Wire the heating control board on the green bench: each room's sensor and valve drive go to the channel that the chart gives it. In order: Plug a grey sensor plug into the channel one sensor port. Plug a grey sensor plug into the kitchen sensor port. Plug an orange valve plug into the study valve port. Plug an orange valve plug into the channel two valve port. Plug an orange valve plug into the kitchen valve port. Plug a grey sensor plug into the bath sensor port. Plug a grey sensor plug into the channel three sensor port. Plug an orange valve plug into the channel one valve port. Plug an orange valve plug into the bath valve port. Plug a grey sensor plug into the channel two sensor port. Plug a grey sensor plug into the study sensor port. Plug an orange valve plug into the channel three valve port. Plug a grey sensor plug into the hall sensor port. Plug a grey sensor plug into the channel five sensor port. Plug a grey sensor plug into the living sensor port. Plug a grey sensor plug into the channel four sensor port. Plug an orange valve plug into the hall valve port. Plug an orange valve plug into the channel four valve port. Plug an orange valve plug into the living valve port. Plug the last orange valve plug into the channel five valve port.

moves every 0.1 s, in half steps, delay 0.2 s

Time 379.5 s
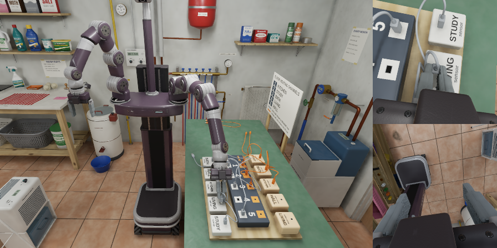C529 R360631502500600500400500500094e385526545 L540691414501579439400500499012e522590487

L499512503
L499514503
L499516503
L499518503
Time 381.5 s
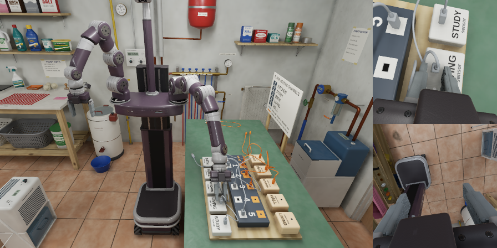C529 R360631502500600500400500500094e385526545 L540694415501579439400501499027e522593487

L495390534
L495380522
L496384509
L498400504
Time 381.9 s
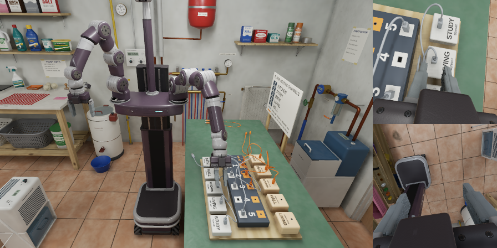C529 R360631502500600500400500500094e385526545 L540676422502579438400501498027e522575492

L498422501
L498454501
L499482503
hold
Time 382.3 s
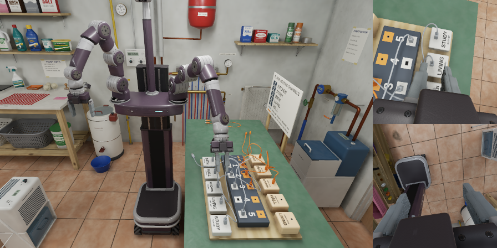C529 R360631502500600500400500500094e385526545 L540657422502579438400501498027e519559498

hold
B501500500
B506498500
B515495500
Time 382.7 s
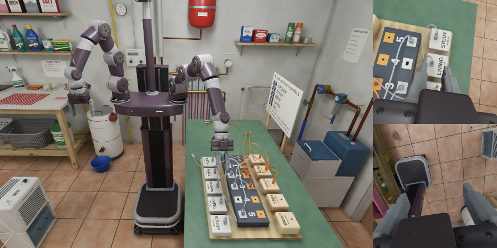C529 R360631502500600500400500500094e385526545 L540656422501579439400501499027e518558499

B527491500
B538488500
L494502490502500499500 B547485501
B553483501
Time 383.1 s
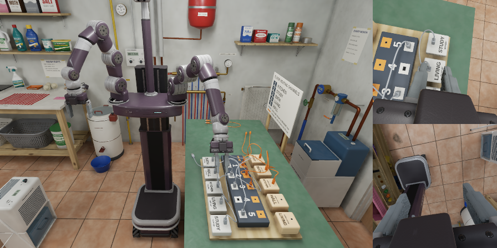C529 R358630496500600499400500500094e383526539 L537655416501579438400500499027e516558493

B558481501
B561480500
B561480500
B560481501
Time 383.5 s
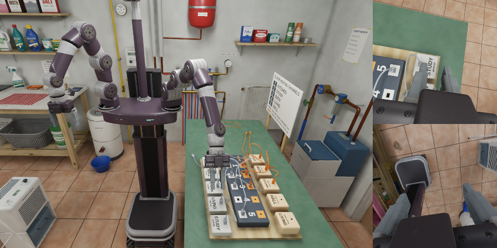C529 R350631471500600500400500500094e376526517 L530656392502579439400501498027e509558471

B556482501
B549484500
B541486500
B532490500
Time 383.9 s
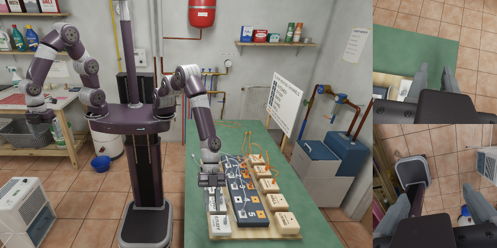C529 R343631448500600500400500499094e368526492 L523656369502579439400501498027e501558446

B521493500
hold
hold
hold
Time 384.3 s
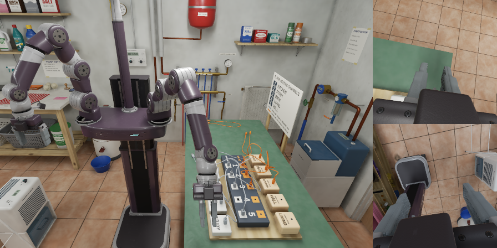C529 R338631434500600500400500500094e363526478 L518656355502579439400501498027e496557432

hold
hold
hold
hold
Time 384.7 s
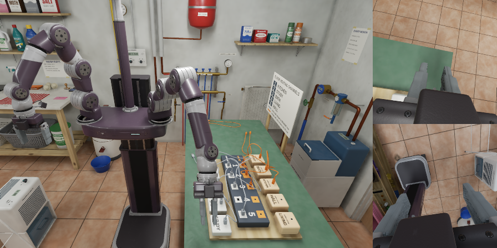C529 R338630435500600500400500500094e363526478 L518656356502579439400501498027e496558432

hold
hold
hold
hold
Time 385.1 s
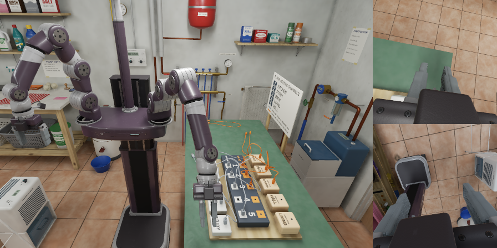C529 R338631434500600500400500499094e363526477 L518656355502579439400501498027e496558432

L497502537509500504500
L494504577520498506500
L494506610530498510500
L494506629535498511500
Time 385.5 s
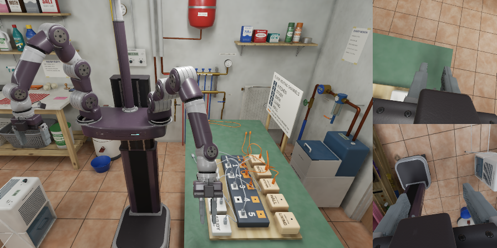C529 R338631434500600500400500499094e363526477 L518656360501582443400499498027e496557433

L493510639538496512500
L491512640538496512500
L491510640540496510500
L492508642541496509500
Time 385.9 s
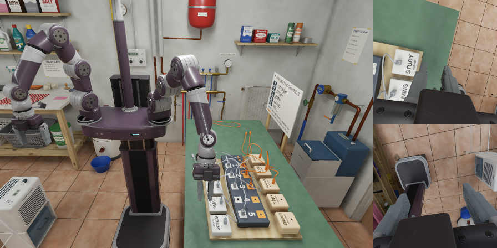C529 R338631435500600500400500500094e363526477 L517657383496592460400494495027e497548441

L492508642541496509500
L491506640541496509500
L492506642541496509500
L492504642542496507500
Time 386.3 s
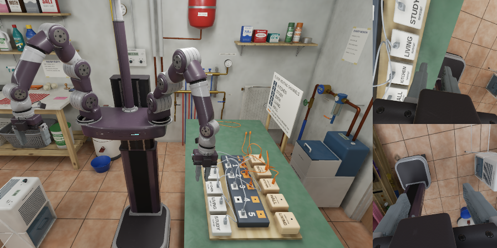C529 R338631434500600500400500500094e363526477 L516659411490599486401489490027e499543448

L493504639542496507500
L493502639542496507500
L491502640542498507500
L491500640543498504500
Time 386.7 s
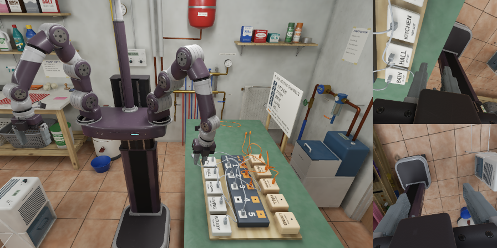C529 R338631435500600500400500500094e363526477 L515661444484597517402487483027e502542454

L493500639542498502500
L495502638542498502500
L493518632543498504500
L495542619543498501500
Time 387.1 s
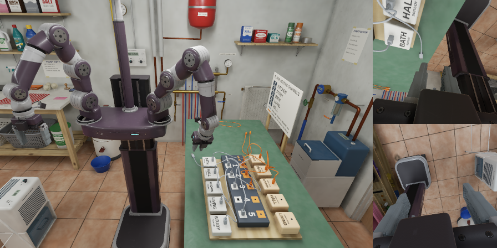C529 R338631435500600500400500500094e363526477 L514661473480588543403489477027e508543459

L496572592543498501500
L496594564540500501500
L497602540538500500500
Re500502500 L498600523532502499500e540652451
